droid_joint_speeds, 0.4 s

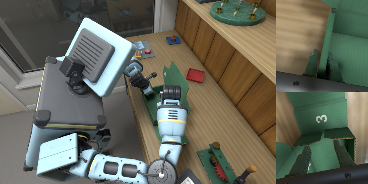R joints 131 32 -82 99 -84 94 -24, 530 -111 103, 7 9 -99, -100 -4 -8, 50. L joints 123 32 -91 120 -125 93 -94, 534 118 26, 54 9 -83, 1 -99 -10, 18. Torso joints 297. Base. Camera 294 -489 816, 14 62 -77, 97 -26 -4

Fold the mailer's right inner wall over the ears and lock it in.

[-0.05, 0.29, 0.13, 0.05, 0.07, 0.10, -1.35, 0.97, 0.00, 0.00, 0.00, 0.00, 0.00, 0.00, 0.00, 0.84, 0.000, 0.000, 0.000, 0.000]
